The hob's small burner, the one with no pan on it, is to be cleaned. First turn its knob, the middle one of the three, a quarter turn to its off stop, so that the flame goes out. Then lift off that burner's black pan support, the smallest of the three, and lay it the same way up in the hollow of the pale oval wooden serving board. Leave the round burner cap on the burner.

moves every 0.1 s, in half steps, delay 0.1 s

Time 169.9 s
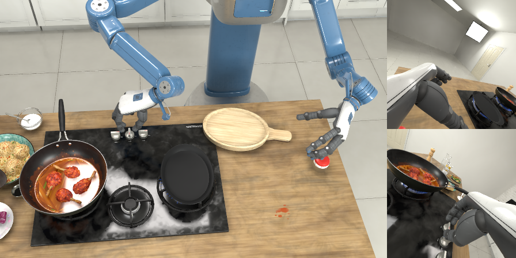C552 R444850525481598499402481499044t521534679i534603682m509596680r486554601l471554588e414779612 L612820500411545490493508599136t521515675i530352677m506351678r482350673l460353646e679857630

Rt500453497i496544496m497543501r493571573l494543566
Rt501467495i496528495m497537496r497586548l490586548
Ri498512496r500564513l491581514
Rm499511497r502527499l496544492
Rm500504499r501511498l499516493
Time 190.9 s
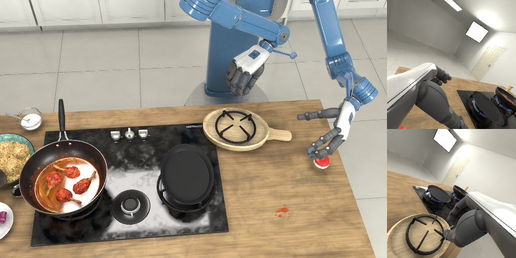C552 R559838565478593472429465439024t521543677i529589678m506589678r483590673l461593655e509728572 L613820500411545490493508599136t521515675i530352677m506351678r482350673l460353646e678857630

hold
hold
hold
hold
hold
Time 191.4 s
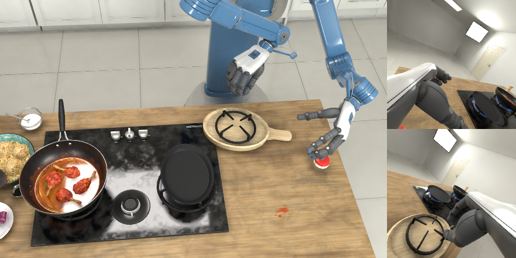C552 R559838565478593472429465439024t521543677i529589678m506589678r483590673l461593655e509728572 L613820500411545490493508599136t521515675i530352677m506351678r482350673l460353646e678857630

hold
hold
hold
hold
hold
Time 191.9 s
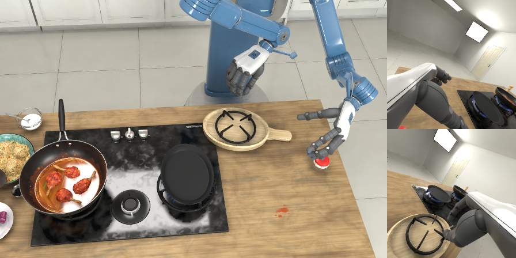C552 R559838565478593472429465439024t521543677i529589678m506589678r483590673l461593655e509728572 L613820500411545490493508599136t521515675i530352677m506351678r482350673l460353646e678857630

hold
